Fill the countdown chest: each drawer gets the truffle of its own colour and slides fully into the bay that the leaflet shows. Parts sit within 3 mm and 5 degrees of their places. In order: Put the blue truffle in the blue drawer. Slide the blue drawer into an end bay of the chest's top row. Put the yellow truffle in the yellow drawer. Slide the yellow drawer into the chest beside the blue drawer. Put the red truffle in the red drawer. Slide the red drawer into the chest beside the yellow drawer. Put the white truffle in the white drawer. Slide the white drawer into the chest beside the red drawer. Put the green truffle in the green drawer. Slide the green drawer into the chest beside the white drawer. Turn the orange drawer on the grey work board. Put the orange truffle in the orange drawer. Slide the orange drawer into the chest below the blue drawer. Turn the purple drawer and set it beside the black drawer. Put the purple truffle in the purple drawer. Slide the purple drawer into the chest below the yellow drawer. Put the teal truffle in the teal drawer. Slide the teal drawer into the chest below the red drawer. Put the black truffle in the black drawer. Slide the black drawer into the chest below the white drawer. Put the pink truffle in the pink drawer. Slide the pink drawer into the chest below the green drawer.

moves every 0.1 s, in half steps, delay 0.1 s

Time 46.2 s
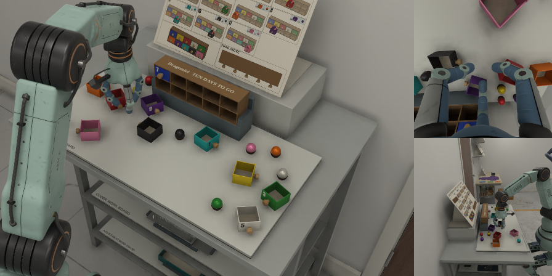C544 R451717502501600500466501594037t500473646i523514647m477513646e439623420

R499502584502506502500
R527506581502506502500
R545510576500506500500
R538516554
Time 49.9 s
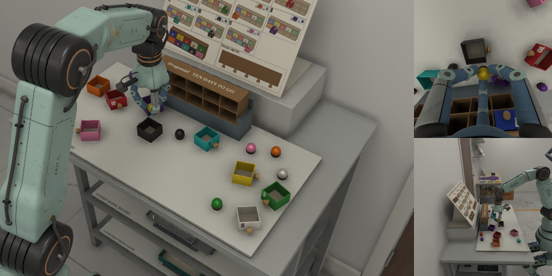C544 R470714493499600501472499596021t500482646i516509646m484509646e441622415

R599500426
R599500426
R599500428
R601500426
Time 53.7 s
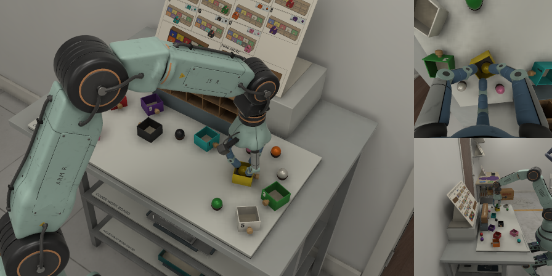C544 R529718449500600500473500596023t500480646i517510647m483510647e456626412

R496496510500518500500t500504500i495498500m505498500
R496502510500520500500t500505500i495497500m505498500
R498508506500514500500t500505500i496498500m505497500
R498512504500508500500t500501500i498499499m501499499
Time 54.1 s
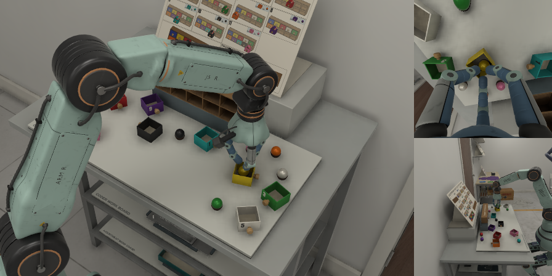C544 R529717451500600500486500599012t500486646i512507647m488507647e456626413

Rt500503498i494497497m506496497
R500504500t500499500i499500500m501499500
Rt500503499i496498498m504498498
R500500500t500506498i493496496m507496496
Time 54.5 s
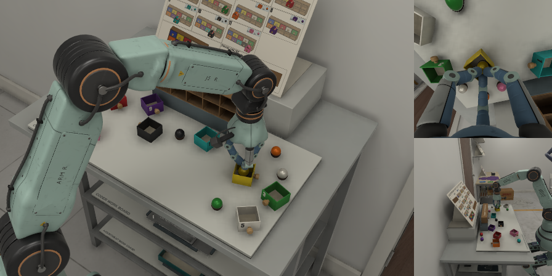C544 R528719451500600500489500599003t500489645i507504645m492504645e456626413

Rt500508496i490494494m509495494
Rt500506497i492495495
Rt500500501i499500500m501500500
Rt500500501i499500500
R500502500
R500512500t500499500i502501501m498501501
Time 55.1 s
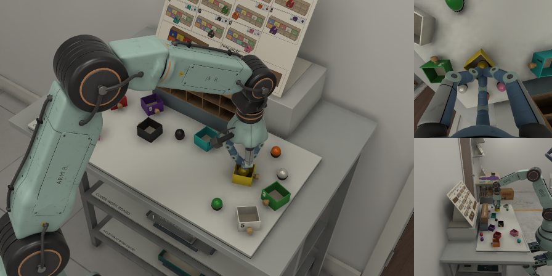C544 R528719451500600500489500599000t500491646i507504645m493504645e456626413

R500520500
R500516500t500499501m499501501
hold
R502504496
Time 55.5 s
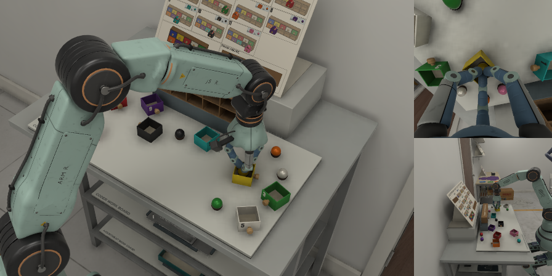C544 R529722451500600500489500599003t500490647i508505646m492504645e457627413

R502504492
R502504490m498501502
R502504490
Ri499500500
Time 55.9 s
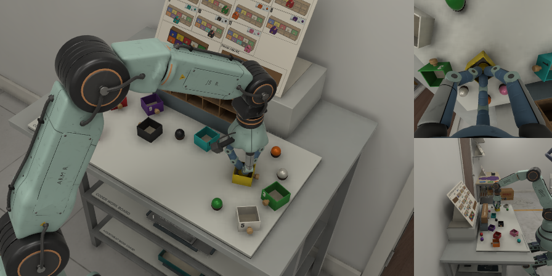C544 R529722450500600500489500599004t500490647i510505647m493505646e457627413

R502502496
R500492498m497501502
R500480498m499500501
R500482500m500500499
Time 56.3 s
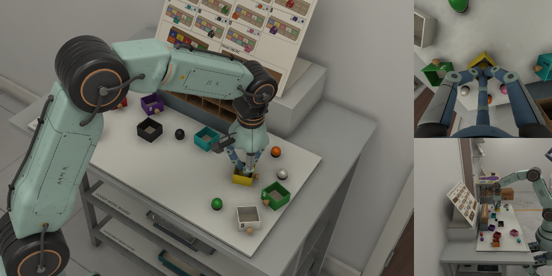C544 R529720449500600500489500599005t500490647i509505647m490506648e457626413

hold
hold
hold
R500492500t500495499i505503500m495503500
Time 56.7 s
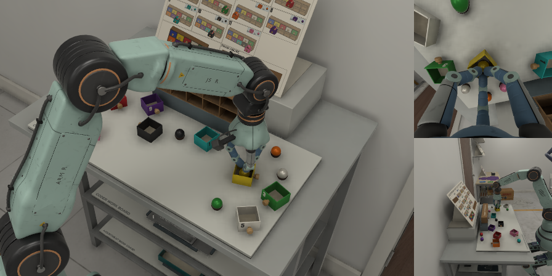C544 R529719449500600500489500599004t500490647i509505647m491505646e456626412

R500488500500498500500t500486499i513507500m488507500
R504490498502490504500t500487500
R508494496502478508500
R516496497506460512500
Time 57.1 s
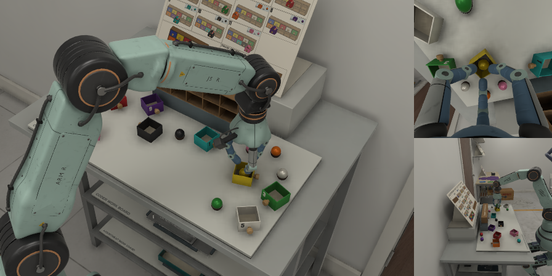C544 R530717449498600501484499599028t500477647i519511647m481511646e456626412

R522496495509442518500i501501500
R526496491513430521500
R528498491517424521500
R528498493521424521500
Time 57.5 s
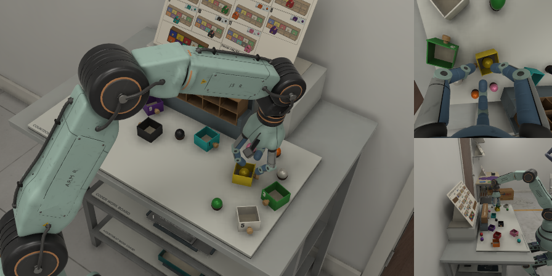C544 R534716448483598505443486581032t500476647i521512647m479512646e465631413

R528502493523426521500
R526514491525432517500
R522524493525440515500
R514530497518462511500
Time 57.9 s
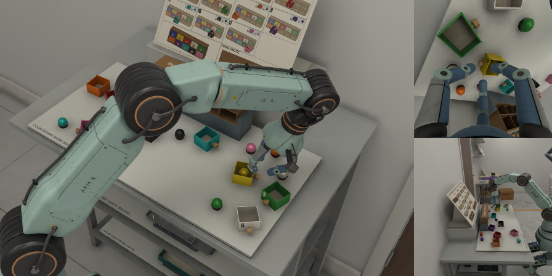C544 R539716447467594508416467542032t500476647i521512647m479512646e479640414

R506530498510482504500
R502518498504494502500
hold
R500502500500500500500
